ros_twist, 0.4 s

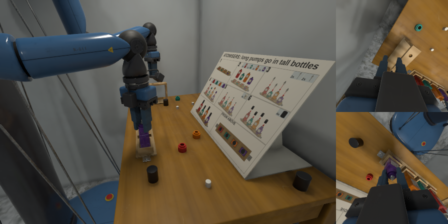R 331 -124 87, 0 0 -100, -76 65 0, 26. L 416 357 152, 0 0 -100, 39 -92 0, 26. Base. Camera 342 -562 315, 14 91 -40, 98 -18 -5

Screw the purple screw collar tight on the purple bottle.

right_twist: {linear: {x: 0.000, y: 0.000, z: 0.000}, angular: {x: 0.00, y: 0.00, z: 0.00}}
right_gripper: {position: 0.036}
left_twist: {linear: {x: 0.000, y: 0.000, z: 0.000}, angular: {x: 0.00, y: 0.00, z: 0.00}}
left_gripper: {position: 0.026}
cmd_vel: {linear: {x: 0.000, y: 0.000}, angular: {z: 0.000}}
